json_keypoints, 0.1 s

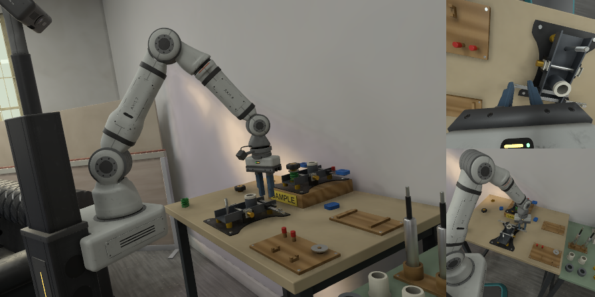R 376 -356 106, 0 0 -100, 12 99 0, 28. Base. Camera -552 -961 417, 77 63 -13, 61 -78 -14
{"arm": {"points": [375.3, -356.1, 225.6, 373.0, -380.1, 105.7, 378.6, -332.4, 105.6]}, "base": [0.0, 0.0, 0.000]}

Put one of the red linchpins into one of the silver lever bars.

{"arm": {"points": [345.3, -389.5, 221.6, 336.0, -411.7, 101.6, 355.7, -367.9, 101.6]}}
